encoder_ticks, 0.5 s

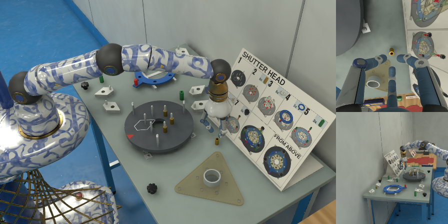R joints 25 62 12 45 -14 72 15, 660 -231 74, 2 -5 -100, 87 -50 4, 27, tips 0 -22 146, 18 11 146, -19 11 147. Torso joints 534. Base. Camera 278 -1025 994, 18 70 -69, 96 -29 -4
2329,2753,2188,2560,1889,2867,2218,27,0,-22,146,18,11,146,-19,11,147,534,0,0,2048

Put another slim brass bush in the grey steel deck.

2329,2764,2184,2584,1889,2832,2223,28,0,-22,146,19,11,146,-19,11,146,534,0,0,2048
